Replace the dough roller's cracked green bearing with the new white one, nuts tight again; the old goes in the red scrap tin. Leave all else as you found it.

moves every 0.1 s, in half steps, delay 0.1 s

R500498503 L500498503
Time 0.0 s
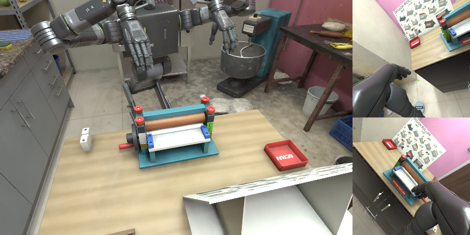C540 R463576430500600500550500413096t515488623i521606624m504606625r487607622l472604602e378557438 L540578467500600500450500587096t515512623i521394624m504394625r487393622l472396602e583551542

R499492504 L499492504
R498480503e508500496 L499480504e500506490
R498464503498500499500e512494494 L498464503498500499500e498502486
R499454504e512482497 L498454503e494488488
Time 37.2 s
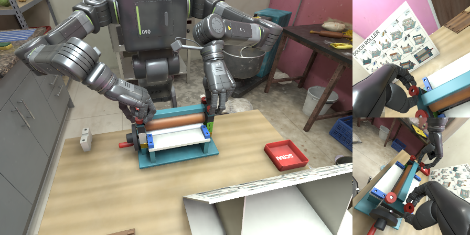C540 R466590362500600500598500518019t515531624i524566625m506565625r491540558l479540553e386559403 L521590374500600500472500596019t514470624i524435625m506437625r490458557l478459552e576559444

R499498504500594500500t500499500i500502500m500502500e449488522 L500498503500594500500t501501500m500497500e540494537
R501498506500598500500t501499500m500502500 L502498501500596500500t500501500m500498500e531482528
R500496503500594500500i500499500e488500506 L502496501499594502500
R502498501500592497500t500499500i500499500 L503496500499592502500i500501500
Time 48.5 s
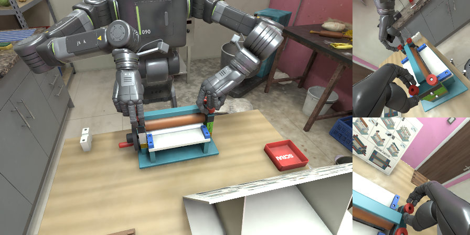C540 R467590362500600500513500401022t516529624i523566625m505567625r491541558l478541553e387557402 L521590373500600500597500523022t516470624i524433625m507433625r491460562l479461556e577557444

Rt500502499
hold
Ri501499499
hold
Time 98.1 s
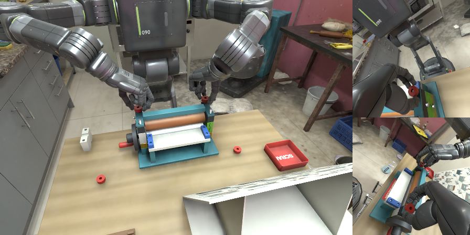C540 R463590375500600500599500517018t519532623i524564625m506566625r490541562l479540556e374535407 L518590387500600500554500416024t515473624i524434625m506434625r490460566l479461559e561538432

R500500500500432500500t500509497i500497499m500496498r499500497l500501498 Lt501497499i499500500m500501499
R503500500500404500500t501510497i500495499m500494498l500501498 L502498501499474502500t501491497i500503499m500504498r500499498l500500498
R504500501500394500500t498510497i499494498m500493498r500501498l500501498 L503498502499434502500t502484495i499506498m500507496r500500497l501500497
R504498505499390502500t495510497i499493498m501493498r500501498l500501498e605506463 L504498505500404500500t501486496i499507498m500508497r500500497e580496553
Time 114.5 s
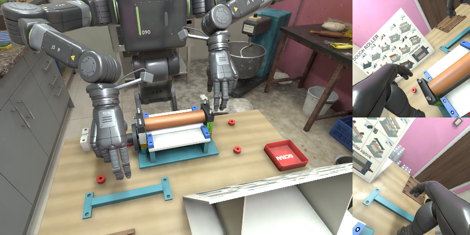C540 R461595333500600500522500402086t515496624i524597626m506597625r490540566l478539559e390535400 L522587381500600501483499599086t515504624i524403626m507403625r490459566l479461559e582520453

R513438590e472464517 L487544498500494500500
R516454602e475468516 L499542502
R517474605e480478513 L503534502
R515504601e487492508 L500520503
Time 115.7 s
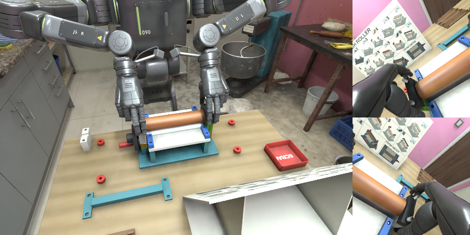C540 R465598368500600500522500402086t515496624i524597626m506597625r490540566l478539559e382532403 L519598380500600500479500598086t515504624i524403626m507403625r490459566l479461559e577525446

L500498503
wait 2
R502498501 L503498502
R503498502
hold
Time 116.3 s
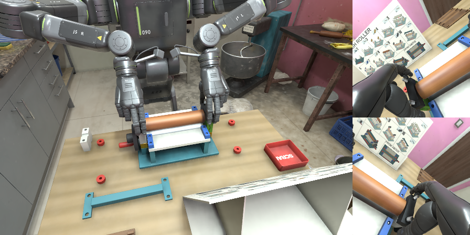C540 R465598368500600500522500402086t515496624i524597626m506597625r490540566l478539559e382532403 L519598380500600500479500598086t515504624i524403626m507403625r490459566l479461559e577525446

L500498503
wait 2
Rt500505500i500495500m500495500 Lt500493500i500505500m500506500
Rt500511500i500490500m500489500 Lt500488500i500511500m500511500
Rt500511500i500489500m500488500 Lt500488500i500511500m500511500
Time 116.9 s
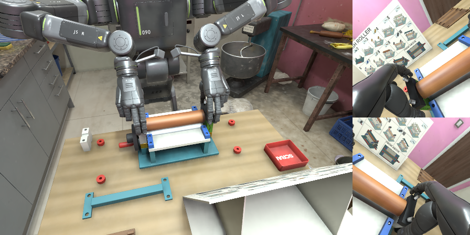C540 R465598368500600500522500402084t515497625i524596626m506596625r490540566l478539559e383532403 L519598380500600500479500598083t515502624i524404626m507405625r490459566l479461559e577525446

Rt500502500i500499500m500499500 Lt500496500i500501500m500502500
Rt500507500i500499500m500498499r500500498l501501499 Lt500489500i499503500m499504499r500500498l500500499
Rt500516500i499495500m500494499r500500497l501500497 Lt501481499i499507500m499507499r500500497l500500497
Rt501519499i499491500m500491499r500500497l501500497 Lt501479499i499509500m500510499
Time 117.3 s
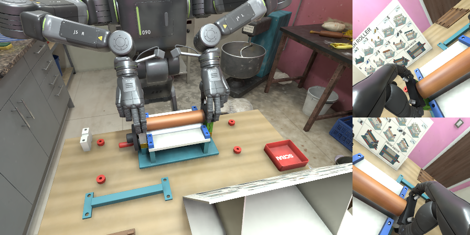C540 R465598368500600500522500402070t515504625i524589626m506589625r490540566l479539559e383532403 L519598380500600500479500598069t515495624i524411626m507411625r490459565l479461559e577525446

Rr500500497l501500497 Lt501478499i500511500m500512499r500500497l501500498
Rt501520499i500488500m500488499r500500497 Li500512500r500500497l501499498
Rr500500497l500500498 Ll500500498
R499488502r500500497l500500498 L499490502t501478498i499511500r500500497l500500498
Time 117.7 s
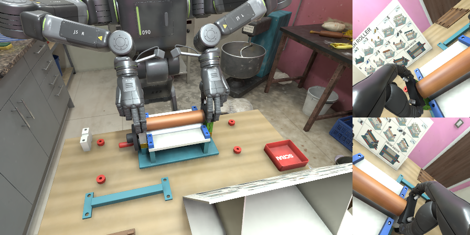C540 R465598368500600500522500402067t515507625i524589626m507589625r490540562l479539556e383532403 L519598380500600500479500598067t515493625i524412625m506412625r491460562l479460556e577525446

R500470503 L499474502
R500458503r500501497l500501498 L500460503r499499497l500499498
R500454503e498474506 L500456503
R499454502e497470508 L500458503
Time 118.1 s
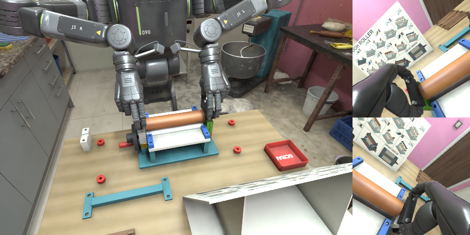C540 R465593368500600500522500402067t515506625i524588626m507588625r490540559l479540553e382530404 L519594380500600500479500598067t515494625i524412626m506412625r490459559l479460553e578523447

R499456502r500501499l500501499e498478506 L502458501r500499499l500499498
R491458498 L505458504
R477464490 L510456507
R454482475m499489499r500501499l500501499 L522470514r500499499
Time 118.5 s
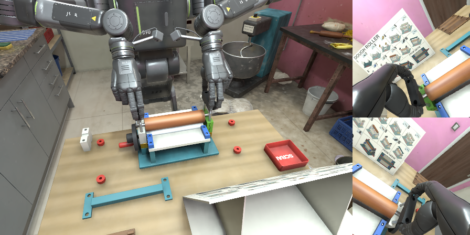C540 R465584368500600500522500402067t515506625i524588626m507588625r490541557l478541552e381525405 L520585380500600500479500598067t515494624i524412626m506412625r490458557l478458551e578519449

R429508462 L538496523
R412532454e440526530 L548532529e536516535
R406548452e442530531 L550568527e536534529
R407558450e447536530 L542594524e530548517
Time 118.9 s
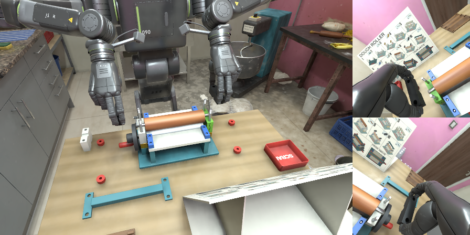C540 R451585360500600500522500402067t515506625i524588626m506588625r490542556l478542551e370528410 L527584384500600500479500598067t515494624i524412626m506412625r490457556l478458551e584519456

R410564453e457538528 L533606520e521556506
R414568455e465534524 L522606511e512554497
R415572456e473532520 L513608510e501558486
R418578459 L507596508e500554487
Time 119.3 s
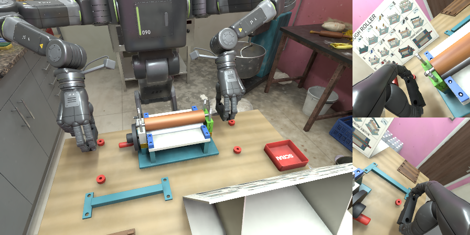C540 R431599349500600501522501402067t515506625i524588626m506588625r490542556l478542551e361535416 L534606388500600501479499598067t515494624i524412626m506412625r490457556l478458551e589531458

R426584462 L504574505e497544488
R442580471e496522502 L502552504e494532491
R462566481e508518493 L502532501
R482552491e509522492 L500522503
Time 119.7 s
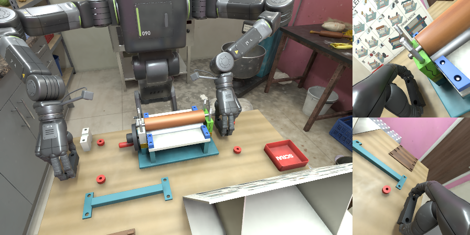C540 R415617340500600501522501402067t515506625i524588626m506588625r490542556l478542551e358542418 L535624389500600501479500598067t515494624i524412626m506412625r490457556l478458551e588540455

R494540498
R500524503t501511500i499495500m500494500 Lt500489500i500505500m500506500
Rt500501500i500500501m500499500 Lt501500500i501500500m500501500
Rt500499500i500501500m500501500 Lt500501500i500499500m500499500
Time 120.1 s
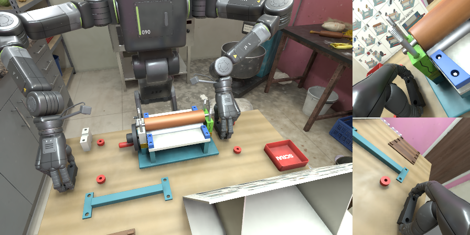C540 R413626339500600500522500402067t515506625i524588626m506588625r490542556l478542551e359546417 L535627389500600500479500598067t515494624i524412626m506412625r490457556l478458551e587542454

Rt500499500i500501500m500502500 Lt500501500i500498500m500498500
Rt500498500i500502500m500502500 Lt500501500i499498500m500498500
Rt500498500i500503500m500503500 Lt500502500i500497500m500497500
Rt500493500i500507500m500507500r500500503l500499503 Lt500508500i500493500m500493500r500500503l500501503
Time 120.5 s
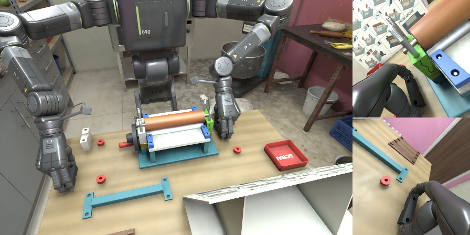C540 R413627339500600500522500402072t515503625i524590626m506590626r490542556l478542551e359546417 L535627389500600500479500598072t515496624i524410625m506410625r490457556l478458551e587542454

Rr500499504 Lt500507500i500494500r500501504
Rr500497505l501498506 Lr500503504l501502506
Rr500499505l500499503 Lr500502505l500501503
Rr500500504l500500503 Lr500501505
